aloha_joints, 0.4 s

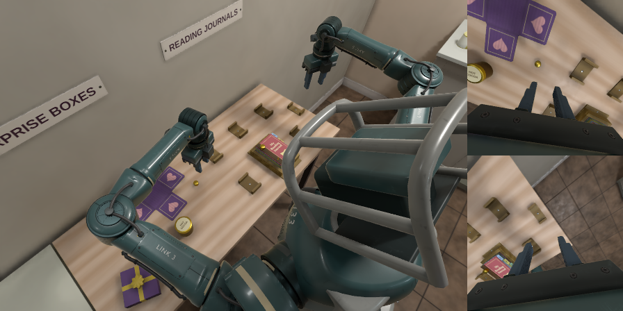R joints 117 64 -107 82 -80 99 -149, 478 -430 178, 0 -2 -100, -24 -97 2, 51. L joints 103 28 -98 95 -79 86 -88, 468 88 113, 1 0 -100, 44 -90 1, 33. Torso joints 297. Base. Camera 33 274 822, 46 -34 -82, -60 -80 -1
[1.800, 0.482, -1.717, 1.658, -1.376, 1.509, -1.530, 0.30, 2.035, 1.111, -1.861, 1.437, -1.402, 1.733, -2.595, 0.46, 0.297, 0.000, 0.000, 0.000]

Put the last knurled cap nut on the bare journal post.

[1.742, 0.548, -1.775, 1.677, -1.442, 1.443, -1.354, 0.30, 2.034, 1.111, -1.862, 1.438, -1.402, 1.732, -2.595, 0.46, 0.298, 0.000, 0.000, 0.000]
